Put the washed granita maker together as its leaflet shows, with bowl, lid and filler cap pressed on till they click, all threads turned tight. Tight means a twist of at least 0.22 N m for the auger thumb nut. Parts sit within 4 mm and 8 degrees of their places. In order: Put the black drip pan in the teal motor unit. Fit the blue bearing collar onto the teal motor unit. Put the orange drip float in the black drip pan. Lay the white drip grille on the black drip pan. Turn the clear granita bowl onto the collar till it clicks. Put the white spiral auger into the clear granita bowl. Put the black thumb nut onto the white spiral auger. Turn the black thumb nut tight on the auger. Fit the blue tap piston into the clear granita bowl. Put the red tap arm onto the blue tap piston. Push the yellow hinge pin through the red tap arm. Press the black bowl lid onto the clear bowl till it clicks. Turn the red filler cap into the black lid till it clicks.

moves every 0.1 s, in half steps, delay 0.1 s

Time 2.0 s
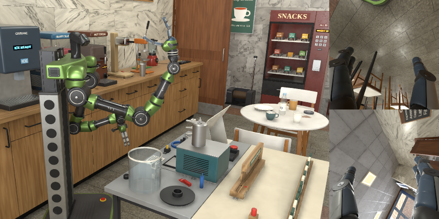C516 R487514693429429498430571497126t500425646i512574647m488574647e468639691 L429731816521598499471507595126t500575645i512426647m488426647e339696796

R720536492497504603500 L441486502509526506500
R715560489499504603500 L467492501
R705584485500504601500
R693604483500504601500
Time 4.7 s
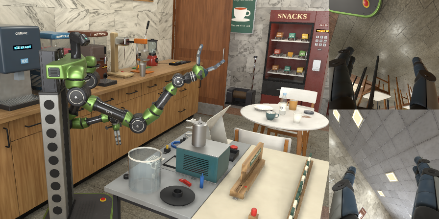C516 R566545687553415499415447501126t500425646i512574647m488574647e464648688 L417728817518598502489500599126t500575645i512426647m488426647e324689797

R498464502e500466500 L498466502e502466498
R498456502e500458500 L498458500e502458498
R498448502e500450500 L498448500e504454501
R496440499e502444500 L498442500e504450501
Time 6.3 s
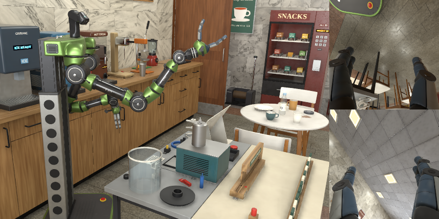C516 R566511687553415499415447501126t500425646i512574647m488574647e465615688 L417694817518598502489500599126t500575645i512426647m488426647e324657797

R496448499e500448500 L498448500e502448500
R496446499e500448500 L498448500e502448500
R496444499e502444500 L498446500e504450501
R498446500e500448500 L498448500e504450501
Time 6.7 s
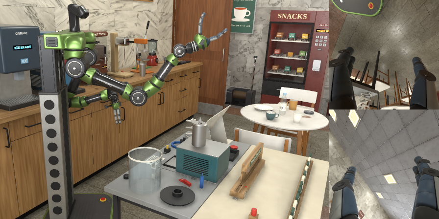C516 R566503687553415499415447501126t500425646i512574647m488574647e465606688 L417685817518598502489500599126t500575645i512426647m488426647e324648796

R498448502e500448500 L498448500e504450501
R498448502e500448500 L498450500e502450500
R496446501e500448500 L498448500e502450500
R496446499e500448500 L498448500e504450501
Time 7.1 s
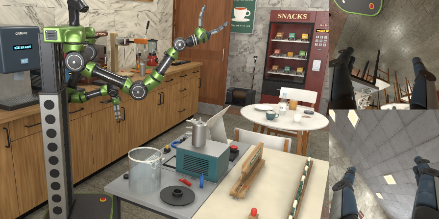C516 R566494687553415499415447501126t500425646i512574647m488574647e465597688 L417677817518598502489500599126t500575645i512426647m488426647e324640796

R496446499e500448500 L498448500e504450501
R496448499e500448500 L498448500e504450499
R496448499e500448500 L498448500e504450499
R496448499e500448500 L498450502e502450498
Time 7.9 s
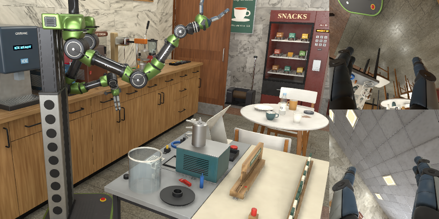C516 R566477687553415499415447501126t500425646i512574647m488574647e465580688 L417659817517598502489500599126t500575645i512426647m488426647e324623796

R498446502e500448500 L498448500e504450501
R498448500e500448500 L498448500e504450501
R496448499e500448500 L498448500e504450501
R496446499e500448500 L498448500e504450499
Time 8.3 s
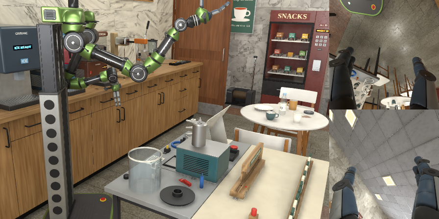C516 R566468687553415499415447501126t500425646i512574647m488574647e465572688 L417651817517598502489500599126t500575645i512426647m488426647e324614796

R496448499e500448500 L498450500e502450498
R496446499e500446500 L498448500e504450499
R496446499e500448500 L498448502e502448500
R496446501e500446500 L498446502e504448501
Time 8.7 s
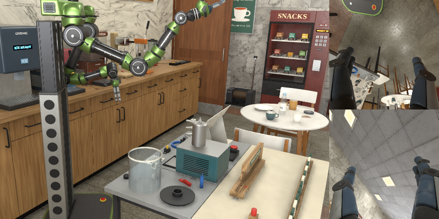C516 R566460687553415499415447501126t500425646i512574647m488574647e465563688 L417643817518598502489500599126t500575645i512426647m488426647e324605796

R496446501e500446500 L498446500e502448500
R496448501e500448500 L498450500e502448500
R496454499e498452500 L498456500e500448500
R496462499e496460499 L498464500e500452500
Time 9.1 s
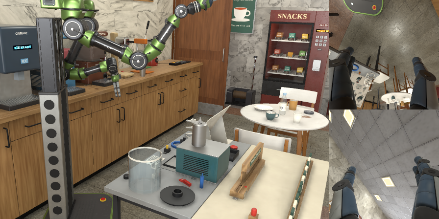C516 R566451687553415499415447501126t500425646i512574647m488574647e465554688 L417634817518598502489500599126t500575645i512426647m488426647e324597796

R496472499e498470500 L498472500e500464500
R496480499e500478500 L498480500e502478500
hold
hold
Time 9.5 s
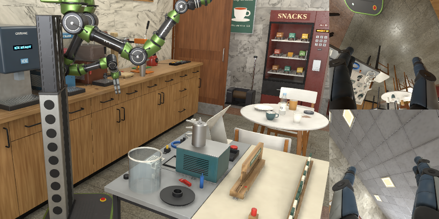C516 R566446687553415499416447501126t500425646i512574647m488574647e464549688 L417629817518598502489500599126t500575645i512426647m488426647e324590796

hold
hold
R506508503493504505500
R517526505482508511500
R537554508466516523500
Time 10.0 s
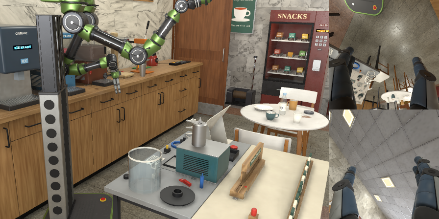C516 R566446687554416500416446502126t500425646i512574647m488574647e464549688 L417628817518598502489500599126t500575645i512426647m488426647e324589796

R553582509450522534500
R564610506436526544500
R568634503427526551500
R563650496424524556500
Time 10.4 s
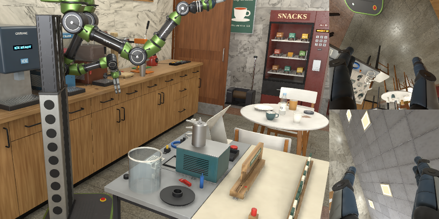C516 R573455689565425510424438521126t500425646i512574647m488574647e464550687 L417628817518598502489500599126t500575645i512426647m488426647e324589796

R556658491424520558500
R545662485427516559500
R534664479429512561500
R520666475431508562500
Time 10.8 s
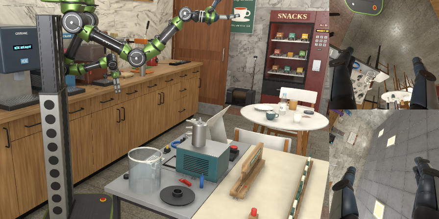C516 R585485688588462527454436562126t500425646i512574647m488574647e463552685 L417628817518598502489500599126t500575645i512426647m488426647e324589796

R507666469433506564500
R494668465437502565500
R482664461440498567500
R467662456442496568500
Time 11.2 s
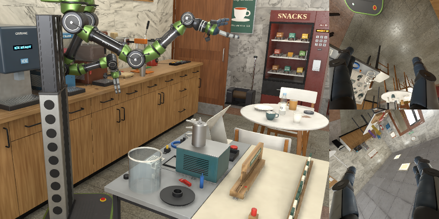C516 R588514684595508530477453585126t500425646i512574647m488574647e462553684 L417628817518598502489500599126t500575645i512426647m488426647e324589796

R455656452446492570500
R439652450448490572500
R428644448451488575500
R413638447455486576500
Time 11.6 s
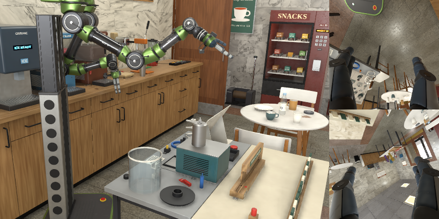C516 R582542676582552524488475596126t500425646i512574647m488574647e461555683 L417628817518598502489500599126t500575645i512426647m488426647e324589796

R404630446459484578500
R391618448462480581500
R383606448466480584500
R384586455471480578500
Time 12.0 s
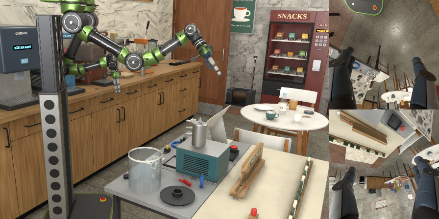C516 R566566666549586512486494599126t500425646i512574647m488574647e460557682 L417628817518598502489500599126t500575645i512426647m488426647e324589796

R395568460478482569500
R417544472485486552500
R442526480490492537500
R467512491494496521500
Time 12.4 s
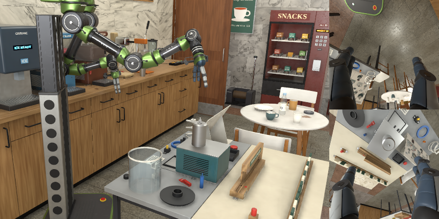C516 R548579659510599502476500597126t500425646i512574647m488574647e459558681 L417628817518598502489500599126t500575645i512426647m488426647e324589796

hold
hold
R496498501
hold
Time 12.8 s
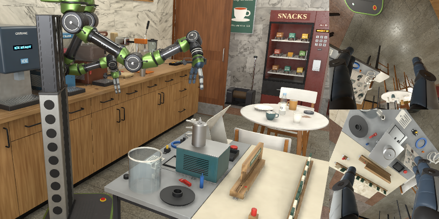C516 R544581658500600500474500597126t500425646i512574647m488574647e459558681 L417628817518598502489500599126t500575645i512426647m488426647e324589796

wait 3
Rt500495498i500505498m500505498
Rt500486492i500514492m500514492
Rt500477485i500523486m500523486
Rt500477483i500524484m500524484
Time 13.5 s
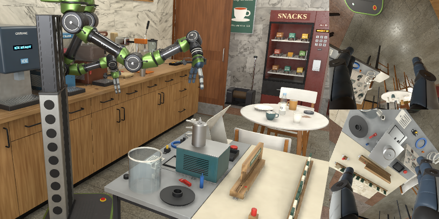C516 R544581658500600500474500597126t500417642i512581643m488581643e459558681 L417628817518598502489500599126t500575645i512426647m488426647e324589796

hold
Ri500509493m500509493
hold
hold
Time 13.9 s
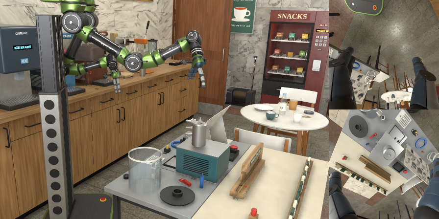C516 R544581658500600500474500597126t500400629i512601630m488601630e459558681 L417628817518598502489500599126t500575645i512426647m488426647e324589796

Rt500497498
B503500501
B509500503
B515500506
B521499509
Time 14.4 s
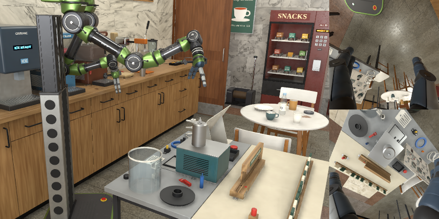C516 R546580659501600500474500597126t500397627i512602629m488602629e461558682 L418628817518598502488500599126t500575645i512426647m488426647e326589796

B527499511
B533499512
B538499514
B543499517
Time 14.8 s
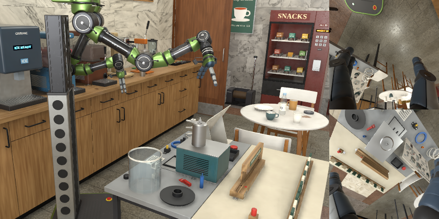C516 R561581666500600500471500596126t500397627i512602629m488602629e473557686 L428628820518598503485500599126t500575645i512426647m488426647e335589796

B547500519
L498500502 B551500520
B554499521
B557499522
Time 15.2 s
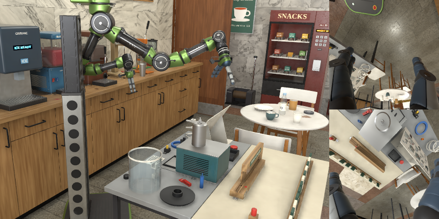C516 R585581679500600500465500594126t500397627i512602629m488602629e496557693 L444628825517598504480500598126t500575645i512426647m488426647e352589796

B558499522
B559499523
B560499523
B560499523
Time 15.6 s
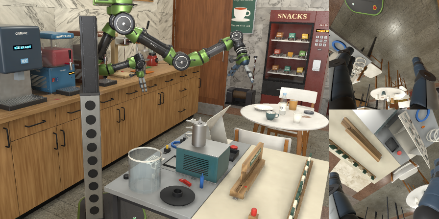C516 R614581697500600500459500591126t500397627i512602629m488602629e523558704 L463628833517598505473500596126t500575645i512426647m488426647e372589798

B559499523
B557500523
B555500521
B553499520
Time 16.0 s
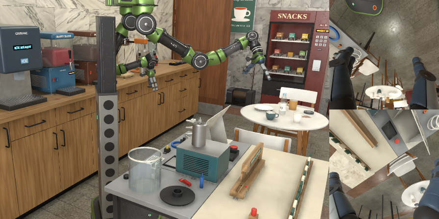C516 R638581714500600500454500589126t500397627i512602629m488602629e550558718 L480628841517598506467500595126t500575645i512426647m488426647e393589800

B549499519
B545499518
B540499516
B535499514
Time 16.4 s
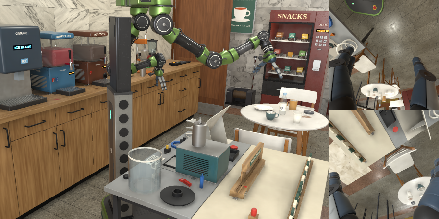C516 R662581733500600500448500586126t500397627i512602629m488602629e572558730 L496628850516598507462500592126t500575645i512426647m488426647e410589804

B530500511
B524500509
B518500507
B512499505
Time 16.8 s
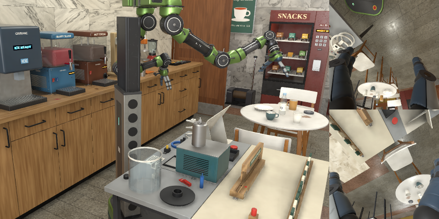C516 R674581744500600500446500584126t500397627i512602629m488602629e585558739 L505628856516598507459500591126t500575645i512426647m488426647e421589807

hold
hold
hold
hold
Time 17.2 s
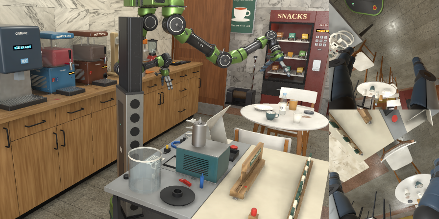C516 R676581746500600500445500584126t500397627i512602629m488602629e588558741 L506628856516598507458500591126t500575645i512426647m488426647e424589807

hold
hold
hold
hold
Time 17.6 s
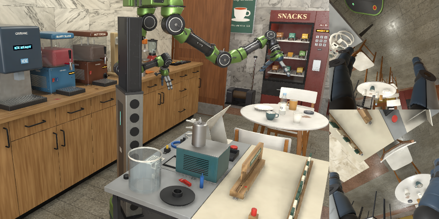C516 R676581746500600500445500584126t500397627i512602629m488602629e588557741 L506628856516598507458500591126t500575645i512426647m488426647e424589807

hold
hold
R479524492500508500500t500508505i500492504m500492504
R460556485500516502500t500513509i500487508m500487508
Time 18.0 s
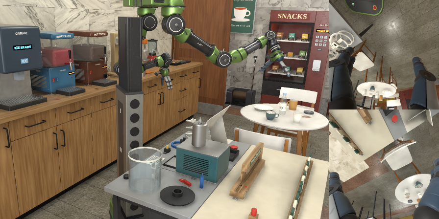C516 R676581746500600500445500584126t500397627i512602629m488602629e588558741 L506628856516598507458500591126t500575645i512426647m488426647e424589807

R439594476499526504500i500487508m500487508
R426616470499532504500t500511508i500488508m500488508
R414630466499538504500t500502501i500498501m500498501
R410636465499538504500t500509505i500493504m500493504
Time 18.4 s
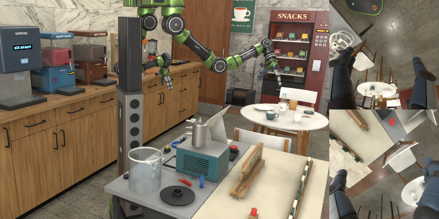C516 R667596742499600500458499591126t500411637i512587638m488587638e582567739 L506628856516598507458500591126t500575645i512426647m488426647e424589807

R409636465499540504500t500504503i500497502m500497502
R410636465499538504500t500510505i500493503m500493503
R410636465501538506500t500521508i500484506m500484506
R410636465501538506500t500502501i500500501m500500501
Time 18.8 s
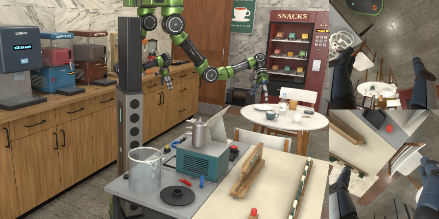C516 R654616737497600500477499597126t500416640i512583640m488583640e569580735 L506628856516598507458500591126t500575645i512426647m488426647e424589807

R411636463501540506500t500512505i500490505m500490505
R411636463499540504500t500495500i500501502m500501502
R411636463499538504500t500491496i500505498m500505498
R410636465499538504500
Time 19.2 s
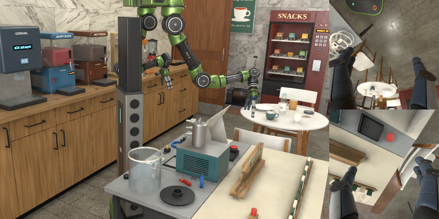C516 R637642730494600502502498600126t500426645i512575645m488575645e558589731 L506628856516598507458500591126t500575645i512426647m488426647e424589807

R410636465499538504500
R410636465499538504500
R410636465499538504500
R413634463499538504500
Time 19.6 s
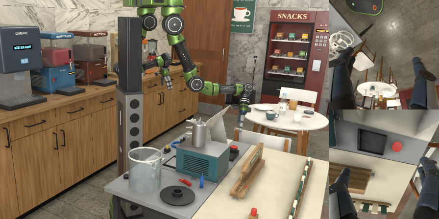C516 R623665725492600503524499597126t500416640i512583642m488583642e548594727 L506628856516598507458500591126t500575645i512426647m488426647e424589807

R418624466499536504500
R426612470499532504500
R439590476500526502500
R452568482500520502500
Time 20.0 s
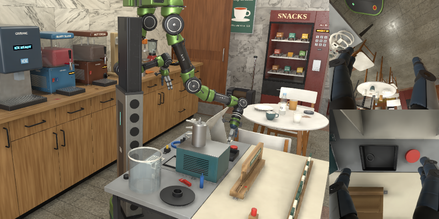C516 R610686719491599505543500590126t500416640i512583641m488583641e544596725 L506628856516598507458500591126t500575645i512426647m488426647e424589807

R469540489
R485518495
R494504499500502500500
hold
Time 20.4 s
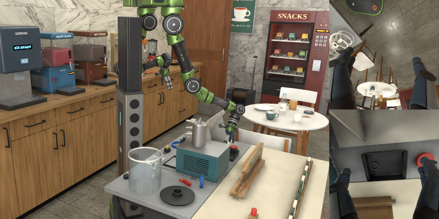C516 R605693717490599505549500587126t500416640i512583641m488583641e544596724 L506628856516598507458500591126t500575645i512426647m488426647e424589808

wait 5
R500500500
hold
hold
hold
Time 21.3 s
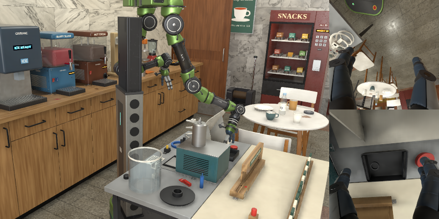C516 R605693717490599505549500587126t500416640i512583641m488583641e544596724 L506628856516598507458500591126t500575645i512426647m488426647e424589808

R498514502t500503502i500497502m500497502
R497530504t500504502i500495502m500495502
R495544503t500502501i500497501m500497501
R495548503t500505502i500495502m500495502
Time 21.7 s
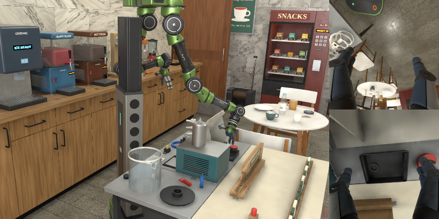C516 R605696718490599505549500587126t500419641i512580643m488580643e546595724 L506628856516598507458500591126t500575645i512426647m488426647e424589808

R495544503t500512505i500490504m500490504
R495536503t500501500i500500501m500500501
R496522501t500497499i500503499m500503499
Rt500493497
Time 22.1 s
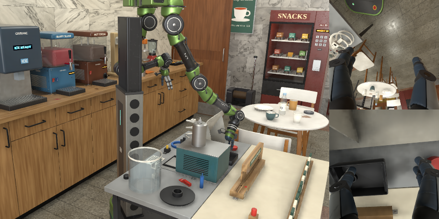C516 R605704718490599505549500587126t500425644i512575645m488575645e553592725 L506628856516598507458500591126t500575645i512426647m488426647e424589808

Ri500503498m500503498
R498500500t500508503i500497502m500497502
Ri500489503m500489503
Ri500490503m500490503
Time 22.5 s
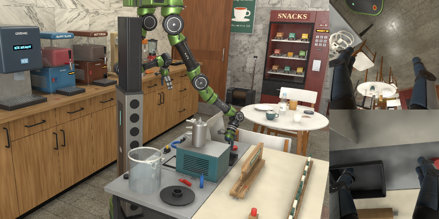C516 R604704718490599505549500587126t500423643i512578644m488578644e555591725 L506628856516598507458500591126t500575645i512426647m488426647e424589807

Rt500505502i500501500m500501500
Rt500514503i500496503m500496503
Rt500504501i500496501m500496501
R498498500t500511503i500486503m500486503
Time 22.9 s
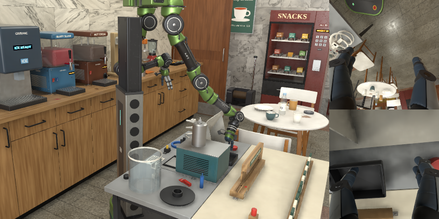C516 R604705718490599505549500587121t500434647i512572647m488572647e555591725 L506628856516598507458500591126t500575645i512426647m488426647e424589808

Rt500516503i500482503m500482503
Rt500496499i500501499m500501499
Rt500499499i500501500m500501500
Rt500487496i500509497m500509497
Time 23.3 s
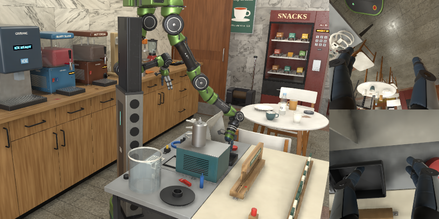C516 R604704718490599505549500587102t500441649i512560649m488560649e555591725 L506628856516598507458500591126t500575645i512426647m488426647e424589807

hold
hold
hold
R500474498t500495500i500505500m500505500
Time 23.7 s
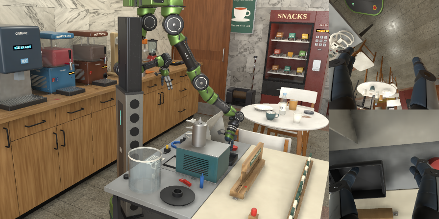C516 R604704718490599505549500587117t500432646i512567647m488567647e555591725 L506628856516598507458500591126t500575645i512426647m488426647e424589807

R503450494t500487497i500513497m500513497
R499440482t500485495i500515495m500515495
R492444464502500500500
R479462440
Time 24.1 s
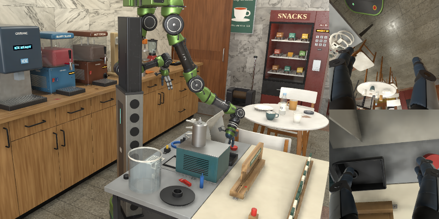C516 R605698717490599505549500587126t500419642i512579644m488579644e548594724 L506628856516598507458500591126t500575645i512426647m488426647e424589807

R474476423
R474488423500498500500
R478492436
R484496459
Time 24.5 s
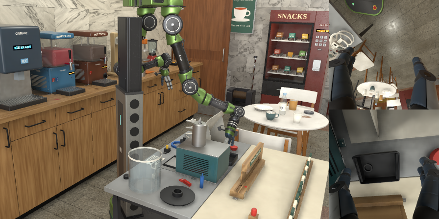C516 R601694705490599507549499587126t500416641i512582642m488582642e540597721 L506628856516598507458500591126t500575645i512426647m488426647e424589808

hold
hold
hold
hold
hold
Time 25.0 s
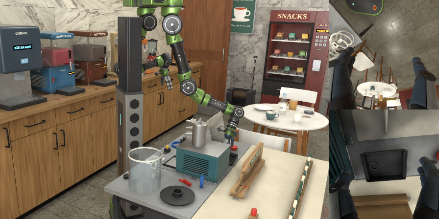C516 R600693702490599506549499587126t500416641i512582642m488582642e538598719 L506628856516598507458500591126t500575645i512426647m488426647e424589808

hold
R496514501t500504502i500498501m500498501
R493530503498498500500t500509504i500494503m500494503
R491542503t500505502i500497501m500497501
R493546503t500499500i500499501m500499501
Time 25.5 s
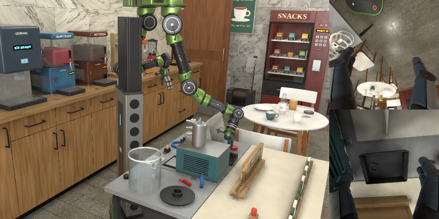C516 R600696702490599506548500588126t500421643i512580643m488580643e539598719 L506628856516598507458500591126t500575645i512426647m488426647e424589808

R493542503
R493536503
R496522501
hold
